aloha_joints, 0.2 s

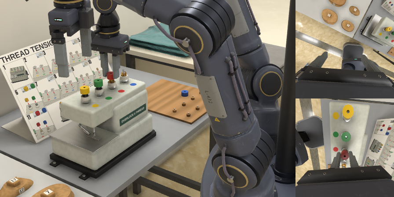R joints -34 29 -25 81 -8 76 -66, 495 -150 241, 1 0 -100, 98 -20 1, 26. L joints -16 14 4 62 -21 110 14, 425 223 430, 0 0 -100, 0 -100 0, 110. Torso joints 400. Base. Camera -12 1118 808, 27 -86 -43, -96 -28 -3
[-0.281, 0.242, 0.073, 1.084, -0.368, 1.920, 0.244, 1.00, -0.586, 0.503, -0.444, 1.421, -0.138, 1.319, -1.150, 0.23, 0.400, 0.000, 0.000, 0.000]

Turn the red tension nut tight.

[-0.281, 0.242, 0.073, 1.082, -0.368, 1.921, 0.244, 1.00, -0.668, 0.525, -0.572, 1.423, -0.075, 1.314, -0.693, 0.14, 0.400, 0.000, 0.000, 0.000]
